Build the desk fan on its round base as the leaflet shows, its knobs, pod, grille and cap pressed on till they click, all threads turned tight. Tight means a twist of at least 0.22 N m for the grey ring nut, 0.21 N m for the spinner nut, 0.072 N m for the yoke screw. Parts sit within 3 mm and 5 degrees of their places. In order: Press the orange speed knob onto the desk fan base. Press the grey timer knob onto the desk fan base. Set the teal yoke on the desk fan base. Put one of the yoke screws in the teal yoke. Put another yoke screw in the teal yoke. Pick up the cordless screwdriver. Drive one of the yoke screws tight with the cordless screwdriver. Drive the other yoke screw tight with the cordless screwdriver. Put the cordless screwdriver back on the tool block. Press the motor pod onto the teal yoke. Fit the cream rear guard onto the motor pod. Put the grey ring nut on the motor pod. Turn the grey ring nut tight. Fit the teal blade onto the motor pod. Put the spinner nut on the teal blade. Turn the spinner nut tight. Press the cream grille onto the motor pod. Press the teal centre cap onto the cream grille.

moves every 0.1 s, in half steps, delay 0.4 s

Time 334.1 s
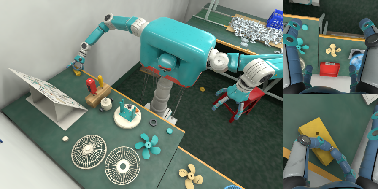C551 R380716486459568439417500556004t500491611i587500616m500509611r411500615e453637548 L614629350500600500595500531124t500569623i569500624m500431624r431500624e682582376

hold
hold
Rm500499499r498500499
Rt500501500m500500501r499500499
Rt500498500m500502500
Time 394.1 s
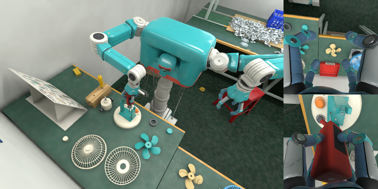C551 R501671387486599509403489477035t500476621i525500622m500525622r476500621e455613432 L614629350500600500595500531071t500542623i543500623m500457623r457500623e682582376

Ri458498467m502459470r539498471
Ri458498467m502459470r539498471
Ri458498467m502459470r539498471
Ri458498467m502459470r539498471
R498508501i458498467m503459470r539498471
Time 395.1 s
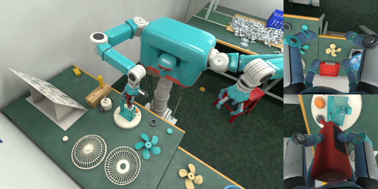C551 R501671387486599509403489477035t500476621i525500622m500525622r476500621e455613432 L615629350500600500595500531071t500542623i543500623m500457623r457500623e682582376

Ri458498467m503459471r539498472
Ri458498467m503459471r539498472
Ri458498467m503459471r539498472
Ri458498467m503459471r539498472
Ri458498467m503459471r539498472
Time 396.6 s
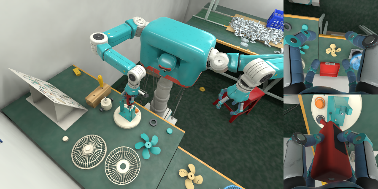C551 R501672387486599509403489477035t500476621i525500622m500525622r476500621e455613432 L614629350500600500595500531071t500542623i543500623m500457623r457500623e682582376

R499508503i458498467m503459471r539498472
Ri458498467m503460471r539498472
Ri458498467m503460471r539498472
Ri458498467m503460471r539498472
Ri458498467m503460471r539498472
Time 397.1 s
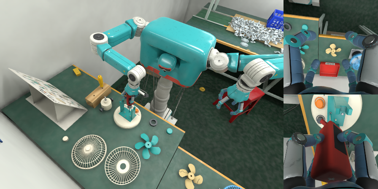C551 R501672387486599509403489477035t500476621i525500622m500525622r476500621e455613432 L614629350500600500595500531071t500542623i543500623m500457623r457500623e682582376

R501508502500500500500i457498467m503460471r539498472
Ri457498467m503460471r539498472
Ri458498467m503459471r539498472
Ri457498467m503460471r539498472
Ri457498467m503460471r539498472
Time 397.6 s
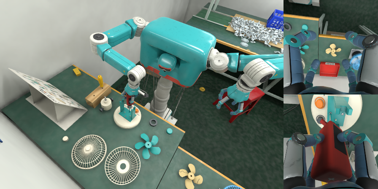C551 R501672387486599508403489477035t500476621i525500622m500525622r476500621e455613432 L614629350500600500595500531071t500542623i543500623m500457623r457500623e682582376

Ri457498467m503460471r539498472
Ri457498467m503460471r539498472
Ri457498467m503460471r539498472
Ri457498467m503459471r539498472
R499506503i457498467m503459471r539498472
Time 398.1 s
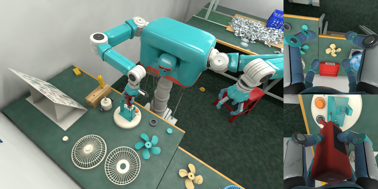C551 R501672387486599508404489476035t500476621i525500622m500525622r476500621e455613432 L614629350500600500595500531071t500542623i543500623m500457623r457500623e682582376

R499496503i457498467m503460471r539498472
R498482501i457498467m503460471r539498472
R498452501500510500500i457498466m503460471r539498472
R501416502497516499500t500531480i457498466m503460471r539498472
R498394505497522499500i457498466m503460471r539498472
R492384506499526498500i457498466m503460471r539498472e498420516
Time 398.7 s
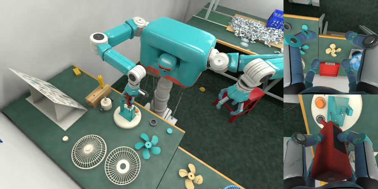C551 R501672387486599509404489475035t500476621i525500622m500525622r476500621e455613432 L614629350500600500595500531071t500542623i543500623m500457623r457500623e682582376

R479380507498530496500t500530480i457498466m503460470r539498471e495406528
R466384512498530496500i457498466m503460470r539498471e489410541
R439420525498530496500i457498466m503460471r539497472e472436557
R411462535499530498500i457498466m503460471r539497472
R394500542501530497500i457498466m503460471r539497472
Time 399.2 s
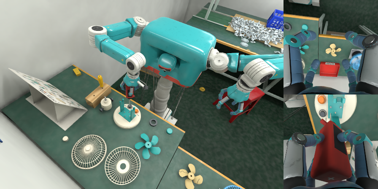C551 R499648387489599510401490493035t500476621i525500622m500525622r476500621e454595436 L614629350500600500595500531071t500542623i543500623m500457623r457500623e682582376

R393522545502530499500t500531480i457498466m503460471r539497472
R395528548503530501500i457498466m503460471r539497472
R395526550503528503500i457498466m503460471r539497472
R394528547504528505500i457498466m503460471r539497472
R394532542504530505500i457498466m503460471r539497472
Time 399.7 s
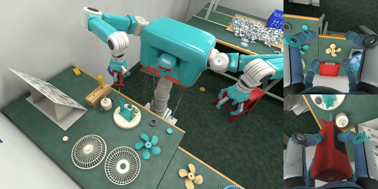C551 R478636395495599511403493522035t500476621i525500622m500525622r476500621e442590454 L614629350500600500595500531071t500542623i543500623m500457623r457500623e682582376

R402544535504530505500i457498466m503460471r539497472e481518547
R412556528503526503500i457498466m503460471r539497472e485522532
R439560519503518503500i457498466m503460471r539497472e489526520
R466558512i457498466m503460471r539497472e492526508
R489536505i457498466m503460471r539497472
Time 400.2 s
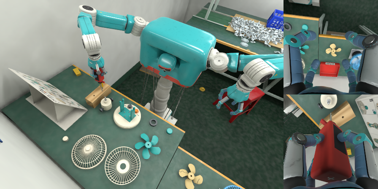C551 R449646407496599516413489547035t500476621i525500622m500525622r476500621e433595471 L614629350500600500595500531071t500542623i543500623m500457623r457500623e682582376

R500510500i457498466m503460471r539497472
Ri457498466m503460471r539497472
Ri457498466m503460471r539497472
Ri457498466m503460471r539497472
Ri457498466m503460471r539497472
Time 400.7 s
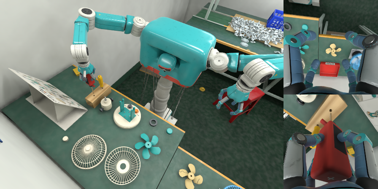C551 R437660411497598518418487556035t500476621i525500622m500525622r476500621e431600474 L614629350500600500595500531071t500542623i543500623m500457623r457500623e682582376

Ri457498466m503460471r539497472
Ri457498466m503460471r539497472
Ri457498466m503460471r539497472
Ri457498466m503460471r539497472
Ri457498466m503460471r539497472
Ri457498466m503460471r539497472
R501498502i457498466m503460471r539497472
R499506503497500499500i457498466m503460471r539497472
R499516503495500498500i457498466m503460471r539497472
R500518500i457498466m503460471r539497472
R501514502i457498466m503460471r539497472
R501506502i457498466m503460471r539497472
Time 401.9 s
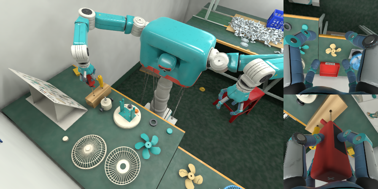C551 R437661411497598517418487556035t500476621i525500622m500525622r476500621e431601474 L614629350500600500595500531071t500542623i543500623m500457623r457500623e682582376

Ri457498466m503460471r539497472
Ri457498466m503460471r539497472
Ri457498466m503460471r539497472
R502504499i457498466m503460471r539497472
R502524499i457498466m503460471r539497472
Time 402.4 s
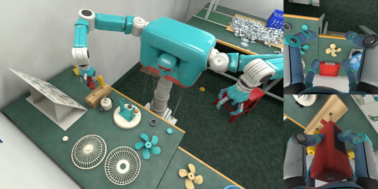C551 R437665411498599516418489556035t500476621i525500622m500525622r476500621e431603475 L614629350500600500595500531071t500542623i543500623m500457623r457500623e682582376

R501542502i457498465m503460471r539497472
R501548502i457498465m503460471r539497472
R501542502i457498465m503460471r539497472
R501530502i457498465m503460471r539497472
R503518501t501530480i457498465m503460471r539497472
Ri457498466m503460471r539497472
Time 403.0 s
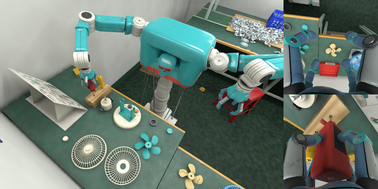C551 R437673411498599516418489556035t500476621i525500622m500525622r476500621e430607474 L614629350500600500595500531071t500542623i543500623m500457623r457500623e682582376

Ri457498465m503460471r539497472
Ri457498466m503460471r539497472
Ri457498465m503460471r539497472
R501498502t500520490i470498483m502473486r526498486
R501496502t500504499i494500499m501495499r505500499
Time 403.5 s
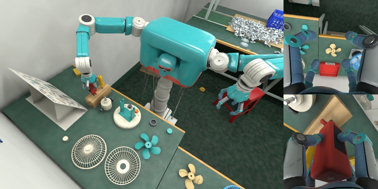C551 R437678411498599516418489556035t500476621i525500622m500525622r476500621e430609473 L614629350500600500595500531071t500542623i543500623m500457623r457500623e682582376

R503496501t500499500i501500500m500501500r499500500
Rt500498500i502500500m500502500r498500500
Rt500497500i503500500m500503500r497500500
Rt500494500i506500500m500506500r494500500
R502492499t500490500i510500500m500510500r490500500
R501474497t500492501r491500501
R501452493t500495501
R502432490t500498501e505468496
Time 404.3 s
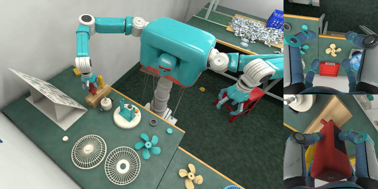C551 R437678411498599516418489556043t500472622i528500623m500528623r472500622e430609473 L614629350500600500595500531071t500542623i543500623m500457623r457500623e682582376

R504424490499492498500t500493500i507500500m500507500r493500500e506464498
R504432490500472496500t500485500i515500500m500514500r485500500e506472493
R505448487499454492500t500481500i518500500m500518500r481500500e505482491
R510466483499442492500t500486500
R518478480499438492500i508500500
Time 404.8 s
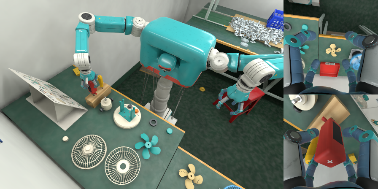C551 R437667409498599516418489556062t500463623i538500623m500538623r463500623e431603472 L614629350500600500595500531071t500542623i543500623m500457623r457500623e682582376

R524486479499436492500m500504500
R525488483497436493500
R527488487497436493500
R529486492499436492500
R531482496500436494500
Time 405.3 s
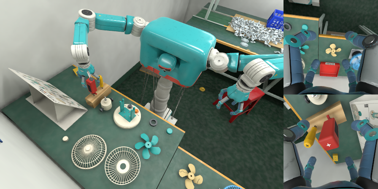C551 R440657404498599513401496511099t500444623i556500623m500555623r444500623e432601469 L614629350500600500595500531071t500542623i543500623m500457623r457500623e682582376

R530482500498436494500e502488504
R529480503495436493500e500488506
R529480503497436493500
R531486502498436494500
R530496500496436495500
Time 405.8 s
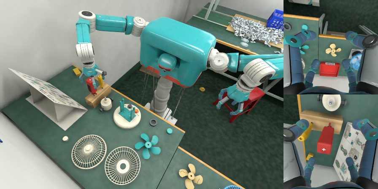C551 R448654401497600510412502453100t500443623i556500623m500557623r443500623e433600467 L614629350500600500595500531071t500542623i543500623m500457623r457500623e682582376

R524510501496436495500
R518524501496436495500
R511532500497436497500
R506534500497436497500
R504536500497438497500
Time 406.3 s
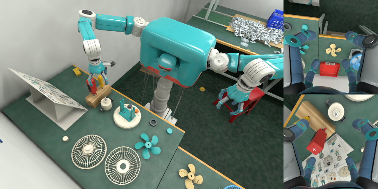C551 R456651401499600504455503411100t500443623i556500623m500557623r443500623e433601468 L614629350500600500595500531071t500542623i543500623m500457623r457500623e682582376

R501546502496450500500
R501562502498474501500e496528502
R501574502500492500500e498534496
R503580501e500534494
R501578502e501538493
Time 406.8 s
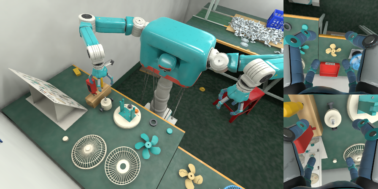C551 R458661401500600500512500401100t500443623i556500623m500557623r443500623e431608469 L614629350500600500595500531071t500542623i543500623m500457623r457500623e682582376

R500564500
R501548502
R501524502
hold
hold
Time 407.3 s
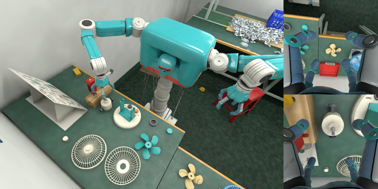C551 R458682401500600500519500402100t500443623i556500623m500557623r443500623e431617468 L614629350500600500595500531071t500542623i543500623m500457623r457500623e682583376

R505516496
R509536490
R508550492
R504556498
R501558502
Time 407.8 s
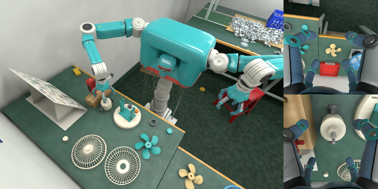C551 R458687401500600500519500402100t500443623i556500623m500557623r443500623e432620467 L614629350500600500595500531071t500542623i543500623m500457623r457500623e682583376

R498552501
R500542500
R501530502
R503514501
hold
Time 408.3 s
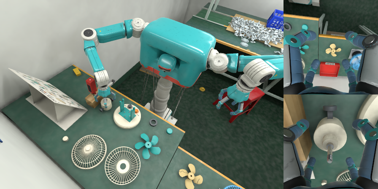C551 R459702400500600500519500402100t500443623i556500623m500557623r443500623e433628464 L614629350500600500595500531071t500542623i543500623m500457623r457500623e682583376

hold
Rt500507500i496500500m500495500r504500500
Rt500515500i488500500m500488500r512500500
Rt500513500i488500500m500488500r512500500
Ri488500500m500488500r512500500
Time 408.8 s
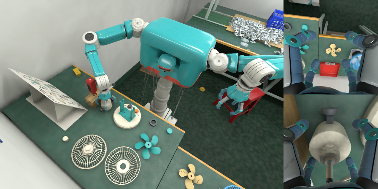C551 R460708399500600500519500402100t500443623i556500623m500557623r443500623e434631464 L614629350500600500595500531071t500542623i543500623m500457623r457500623e682583376

Ri490500500m500490500r510500500
Rt500502500i495500500m500495500r505500500
Rt500503500i495500500m500495500r505500500
R501498502t500504500i499500500r499500500
Rt500506499i491500499m500491499r510500499
Rt500520495i471500491m500472491r529500491
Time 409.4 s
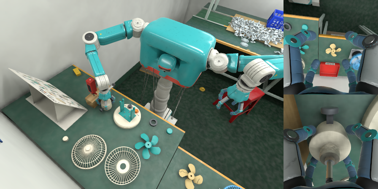C551 R459707399500600500519500402071t500457623i541500623m500541623r458500623e434631464 L614629350500600500595500531071t500542623i543500623m500457623r457500623e682583376

Rt500531488i457500479m500457479r544500479
Rt500530489i459500481m500459481r542500481
Rt500525492i464500485m500465486r536500486
Rt500521494i469500489m500469489r531500489
Rt500518495i473500491m500473491r528500491
Rt500516496i475500492m500475493r525500493
Rt500515496i477500493m500477493r524500493
R501494502t500515497m500477494r523500494 Lt500496500i496500500m500504500r504500500
R501476502 Lt500488500i488500500m500512500r512500500
R500452500501494502500m500477493r524500493 Lt500488500i488500500m500512500r512500500
R504422498501474502500 Lt500497500i497500500m500503500r503500500
R507398497501454502500e494440500 Lt500490497i485500496m500515496r515500496
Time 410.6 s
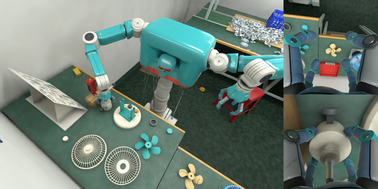C551 R459708400500600500519500402065t500460623i538500623m500538623r460500623e434631464 L614629350500600500595500531071t500542623i542500623m500458623r458500623e682583376

R515386494501442502500e498436494 Lt500497500i496500500m500504500r504500500
R524386490502438504500e503436486 Lt500490497i486500496m500514496r514500496
R539396484504436505500 Lt500480492i473500487m500527487r527500487
R554404473505436502500 Lt500502501i503500501m500497501r497500501
R569420463504436500500
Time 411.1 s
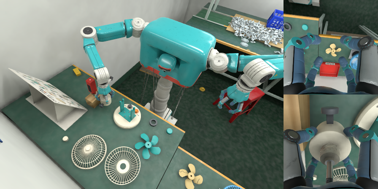C551 R461687399499600500547501412065t500460623i538500623m500538623r460500623e433619464 L614629350500600500595500531041t500528622i527500622m500473622r473500622e682582376

R575434456502436499500
R583446454501436497500
R587458459500438496500
R588484467500440496500
R580510478498442496500e538508451
